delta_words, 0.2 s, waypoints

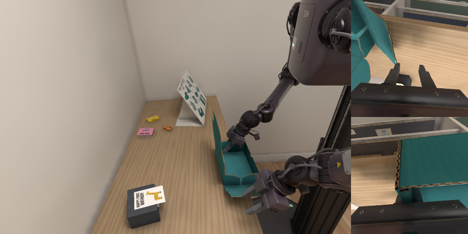R 188 653 744, -55 84 2, -5 0 -100, 10. L 174 567 376, -56 81 16, -7 14 -99, 44. Base. Camera 1494, -6 50 86, 99 11 0

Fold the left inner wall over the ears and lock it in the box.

R down 11 away 1 tipleft 1 close 1 L left 3 down 10 near 13 tipaway 2 ccw 3 B500500500
